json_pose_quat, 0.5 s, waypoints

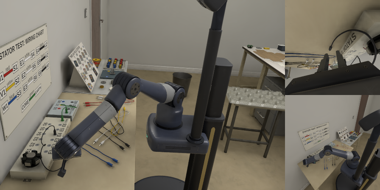R 541 308 56, 21 -68 -70, 95 30 0, 26. Base. Camera 274 1225 794, -4 -91 -42, -100 2 7
{"arm": {"position": [0.541, 0.308, 0.056], "rotation": [0.310, 0.547, 0.743, -0.229], "gripper": 0.026}, "base": [0.000, 0.000, 0.000]}

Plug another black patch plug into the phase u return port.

{"arm": {"position": [0.548, 0.275, 0.025], "rotation": [0.217, 0.705, 0.630, -0.245]}}
